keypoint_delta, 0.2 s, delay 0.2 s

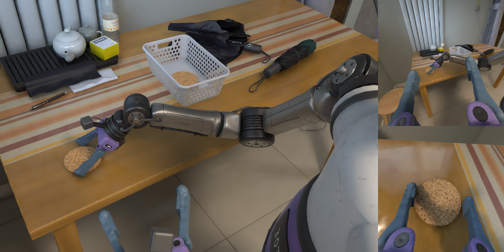R -257 740 692, -73 67 -14, -19 0 98, 100. L -43 447 319, -24 7 97, 94 -22 25, 100. Camera 1506, 3 67 75, 100 -5 0

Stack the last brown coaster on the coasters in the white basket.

R499502500498499512503499486 L500500500
